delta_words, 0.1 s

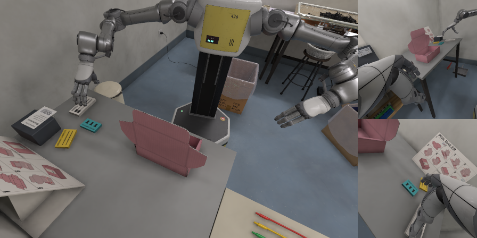R -376 583 671, -1 100 -2, -13 -2 -99, 104, tips 6 -34 118, 25 135 119, 7 136 119, -11 136 115. L 465 523 509, -37 91 20, 81 21 54, 54, tips 13 -16 134, 25 -86 136, 6 -86 135, -11 -86 131. Base. Camera 1484, 5 74 67, 100 -6 0

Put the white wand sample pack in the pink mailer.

R left 42 down 12 away 6 tipaway 1 cw 7 tipleft 5t500500500m500500500r500500500 L open 1t500500500i500500500r500499500 B500500500
